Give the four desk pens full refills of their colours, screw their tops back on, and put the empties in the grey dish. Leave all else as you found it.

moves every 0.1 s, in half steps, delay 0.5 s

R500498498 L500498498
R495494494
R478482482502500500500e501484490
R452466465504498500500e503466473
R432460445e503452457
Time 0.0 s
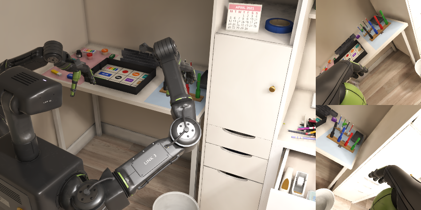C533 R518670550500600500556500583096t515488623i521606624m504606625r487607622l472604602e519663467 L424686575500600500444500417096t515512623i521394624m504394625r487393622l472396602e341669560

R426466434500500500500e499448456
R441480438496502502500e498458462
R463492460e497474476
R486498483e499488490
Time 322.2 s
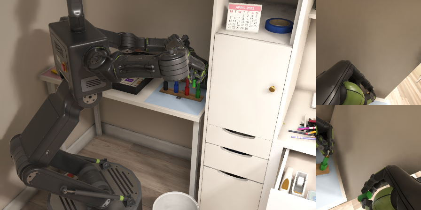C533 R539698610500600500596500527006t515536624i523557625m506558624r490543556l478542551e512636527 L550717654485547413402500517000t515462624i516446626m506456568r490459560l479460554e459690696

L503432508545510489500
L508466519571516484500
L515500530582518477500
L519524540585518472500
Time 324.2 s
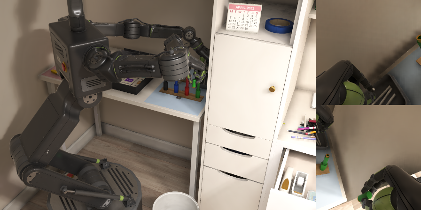C533 R539698610500600500596500527006t515536624i523557625m506558624r490543556l478542551e512636527 L564728687507598516410500544000t515462624i516446626m506455566r490459559l478459553e465673695

L493548495m500501501
L493544495t501495499r500500501l501500501
L493534495i501506498m500500501
L493516495m500500501l500501501
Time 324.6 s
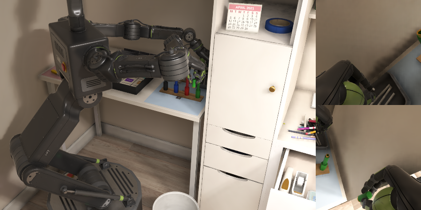C533 R539698610500600500596500527006t515536624i523557625m506558624r490543556l478542551e512636527 L564730687508598516410500544000t515462624i516446626m506455566r490459559l478459553e466674693

Lr500501501
L496496500m500500501
Ll501500501
hold
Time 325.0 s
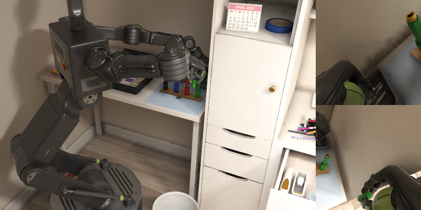C533 R539698610500600500596500527006t515536624i523557625m506558624r490543556l478542551e512636527 L564740686507598516410500544000t515462625i516446626m506456567r490458560l479459554e466679690

hold
L496494500t500497499i500503499
L496488500t501500500i500501500l500500499
L496472502t500502500i500498500
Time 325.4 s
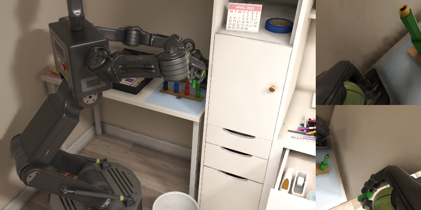C533 R539698610500600500596500527006t515536624i523557625m506558624r490543556l478542551e512636527 L564742686508598516410500544000t515462625i516446626m506456568r490459561l478460555e466679690

L496454500500498500500t500504500i500496500
L496432500498486500500t500509500i499491499m500500501r500500501l500500501e496462533
L492414503496474502500t500506499m500501503r500500502e494452537
L490402503492464503500i499495500m500501504l500500503e496444533
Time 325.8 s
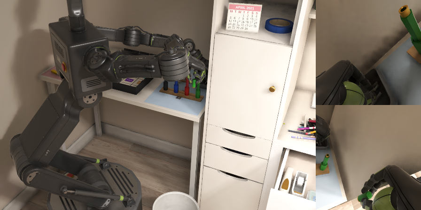C533 R539698610500600500596500527006t515536624i523557625m506558624r490543556l478542551e512636527 L564741685508598516410500544000t515462625i516445626m506456568r490459561l479460555e466679690

L487398506490456503500i500499500r500500502e497444527
L468406516490448503500t500499500m500500502r500500502
L445422528490442501500m500499502r500500502l500500502
L424452541490446499500r500500502
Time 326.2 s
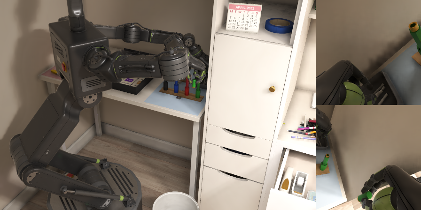C533 R539698610500600500596500527006t515536624i523557625m506558624r490543556l478542551e512636527 L564730686506599516407500538006t515469625i516439626m506456569r490459561l479460555e464672697

L411474546490452499500
L405490549492458501500l501501501e435490572
L405500549494460501500e434494562
L414512544494462499500e441504551
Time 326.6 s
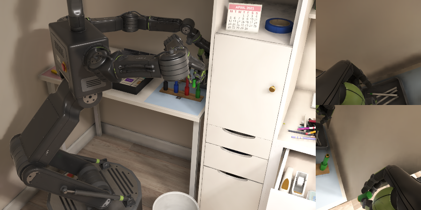C533 R539698610500600500596500527006t515536624i523557625m506558624r490543556l478542551e512636527 L559710688500599510400500505008t515470624i516437625m507457573r490459564l478460558e460661708

L428520536492464499500e454508537
L454530523494476501500e470514521
L477538511
L492540503
